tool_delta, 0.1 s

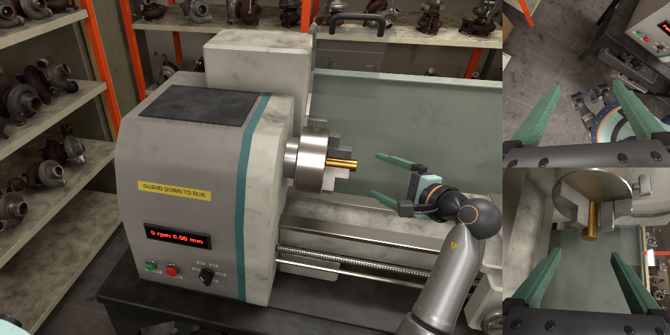R 275 469 626, -41 26 87, 10 -94 33, 75. L -598 362 241, 17 90 40, 90 -31 31, 80. Camera 1678, -1 58 82, 100 1 0

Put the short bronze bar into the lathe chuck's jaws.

R501496452501500500504 L500500500
